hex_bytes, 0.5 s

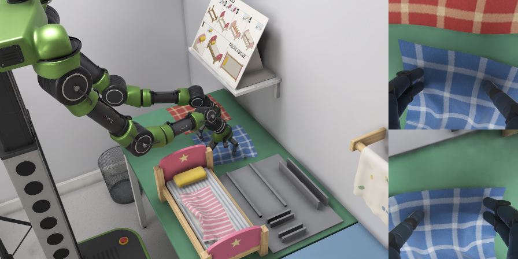R 19 1279 1465, -5 100 -2, -97 -5 -25, 88, tips 0 -53 145, 12 52 147, -12 53 146. L -22 1278 1618, -5 100 -1, 93 5 37, 87, tips 0 53 146, 12 -52 147, -12 -52 147. Base. Camera 1292, -5 61 79, 100 8 0

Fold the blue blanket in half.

8077ED86781F8078004CD80080080080080080080080080080481585E7EC7ED8024E9800800800800800800800800800800800800
